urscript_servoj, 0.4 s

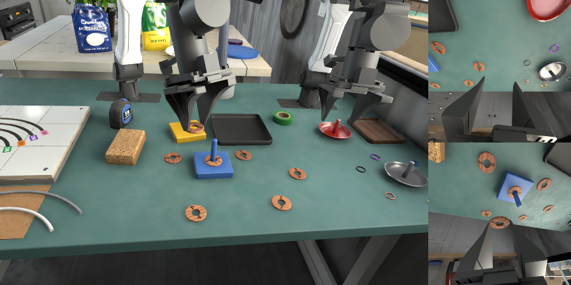R joints 27 21 78 56 86 -8, 440 -98 128, 34 25 -91, -59 81 0, 39. L joints 14 12 90 65 91 3, 389 219 124, 23 -4 -97, 19 98 1, 58. Camera 904 -108 391, -83 10 -55, 7 100 7
servoj([0.4780, 0.3718, 1.3692, 0.9689, 1.5054, -0.1423]) # right
rq_move(124) # right
servoj([0.2443, 0.2029, 1.5752, 1.1309, 1.5911, 0.0500]) # left
rq_move(59) # left

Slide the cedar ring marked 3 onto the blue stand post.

servoj([0.5680, 0.3739, 1.3952, 0.9365, 1.4839, -0.1916]) # right
rq_move(158) # right
